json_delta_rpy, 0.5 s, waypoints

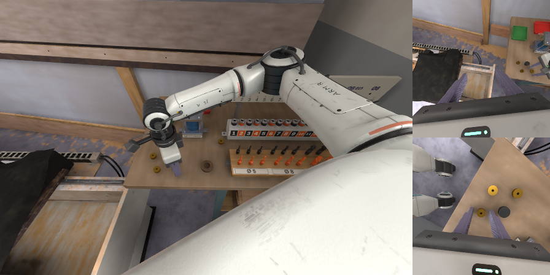R 416 -42 15, 0 0 -100, 100 -4 0, 46. L 450 310 325, 49 -9 -87, -17 -99 1, 85. Base. Head -26 50. Camera 139 -34 489, 57 -29 -77, -45 -90 0

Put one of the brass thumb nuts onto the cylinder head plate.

{"right": {"position": {"x": 0.1, "y": 0.1, "z": -0.2}, "rotation": {"roll": 0.0, "pitch": 0.0, "yaw": 0.5}, "grip": 0.05}, "base": {"forward": 0.1, "left": 0.0, "turn_left": 0.0}}
